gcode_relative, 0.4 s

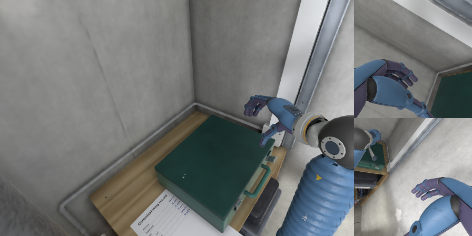R 436 49 528, 0 0 -100, 100 0 0, 116, tips 15 -27 139, 23 111 142, 6 111 142, -11 111 137. L 806 399 279, 48 32 -82, -86 -4 -52, 75, tips 15 4 142, 23 -86 142, 6 -86 142, -10 -87 137. Camera 411 612 656, 79 3 -62, -5 -99 -11

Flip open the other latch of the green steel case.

T1 G91 G1 X0.0 Y0.1 Z0.0
T2 G91 G1 X-57.6 Y34.5 Z-52.1 A-4.0 B-11.2 C6.2 S75.0
